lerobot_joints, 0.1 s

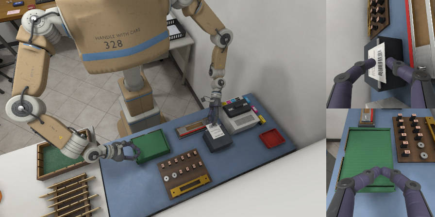R joints 61 34 -99 69 -27 24 132, 429 -132 121, 8 73 -68, 99 -11 0, 0, tips 0 -7 145, 0 6 146. L joints 34 47 -107 61 41 16 89, 443 311 82, 73 -55 -40, -46 3 -88, 17, tips 0 17 146, 0 -16 147. Torso joints 719. Base. Camera 712 -122 941, -47 22 -85, 42 91 0
{"right_j1.pos": 60.6, "right_j2.pos": 34.2, "right_j3.pos": -98.9, "right_j4.pos": 68.5, "right_j5.pos": -26.9, "right_j6.pos": 23.7, "right_j7.pos": 131.5, "right_grip.pos": 0, "right_thumb_x.pos": 0.0, "right_thumb_y.pos": -7.0, "right_thumb_z.pos": 145.3, "right_index_x.pos": 0.0, "right_index_y.pos": 6.4, "right_index_z.pos": 146.2, "left_j1.pos": 34.2, "left_j2.pos": 46.8, "left_j3.pos": -107.0, "left_j4.pos": 60.6, "left_j5.pos": 41.3, "left_j6.pos": 16.2, "left_j7.pos": 88.8, "left_grip.pos": 13, "left_thumb_x.pos": 0.0, "left_thumb_y.pos": 17.2, "left_thumb_z.pos": 146.2, "left_index_x.pos": 0.0, "left_index_y.pos": -16.0, "left_index_z.pos": 146.6, "t1.pos": 718.7, "forward.pos": 0.0, "left.pos": 0.0, "turn_left.pos": 0.0}

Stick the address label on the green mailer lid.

{"right_j1.pos": 60.6, "right_j2.pos": 34.2, "right_j3.pos": -98.9, "right_j4.pos": 68.5, "right_j5.pos": -26.9, "right_j6.pos": 23.6, "right_j7.pos": 131.5, "right_grip.pos": 0, "right_thumb_x.pos": 0.0, "right_thumb_y.pos": -4.4, "right_thumb_z.pos": 144.1, "right_index_x.pos": 0.0, "right_index_y.pos": 2.6, "right_index_z.pos": 144.7, "left_j1.pos": 34.2, "left_j2.pos": 46.9, "left_j3.pos": -107.0, "left_j4.pos": 60.6, "left_j5.pos": 41.3, "left_j6.pos": 16.3, "left_j7.pos": 88.8, "left_grip.pos": 6, "left_thumb_x.pos": 0.0, "left_thumb_y.pos": 12.9, "left_thumb_z.pos": 146.2, "left_index_x.pos": 0.0, "left_index_y.pos": -11.4, "left_index_z.pos": 146.5, "t1.pos": 718.7, "forward.pos": 0.0, "left.pos": 0.0, "turn_left.pos": 0.0}
